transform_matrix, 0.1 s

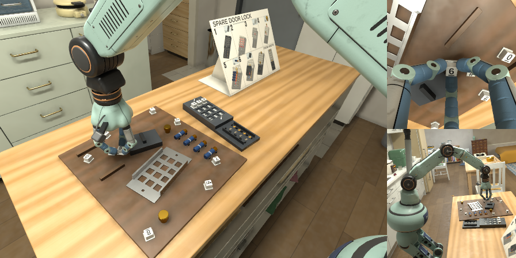R 568 124 56, 0 0 -100, 97 25 0, 16, tips 0 -16 146, 14 8 146, -14 8 146. Base. Camera 148 299 467, 52 -57 -63, -72 -70 4
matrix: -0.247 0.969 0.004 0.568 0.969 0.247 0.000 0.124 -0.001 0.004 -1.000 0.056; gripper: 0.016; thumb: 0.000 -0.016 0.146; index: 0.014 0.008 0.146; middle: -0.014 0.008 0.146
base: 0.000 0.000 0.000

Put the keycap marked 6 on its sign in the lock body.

matrix: -0.075 0.997 0.004 0.568 0.997 0.075 -0.001 0.095 -0.001 0.004 -1.000 0.079; gripper: 0.001; thumb: 0.000 -0.013 0.145; index: 0.010 0.005 0.144; middle: -0.010 0.006 0.145
